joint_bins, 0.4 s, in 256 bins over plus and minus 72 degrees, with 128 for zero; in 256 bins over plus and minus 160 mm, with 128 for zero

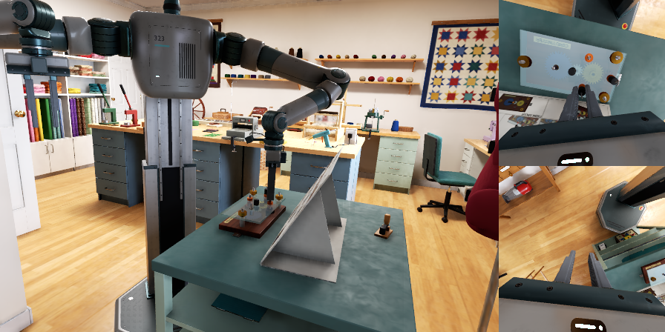R joints 70 76 -67 136 -91 95 -133, 403 -379 337, 0 0 -100, -20 98 0, 33. L joints 65 55 -105 123 -123 70 -39, 418 276 84, 0 0 -100, -90 43 0, 17. Torso joints 925. Base. Camera 1350 -190 442, -90 37 -24, 37 93 4

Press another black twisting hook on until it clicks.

128 128 128 128 128 128 128 65 127 128 128 127 127 127 128 0 128 128 128 128
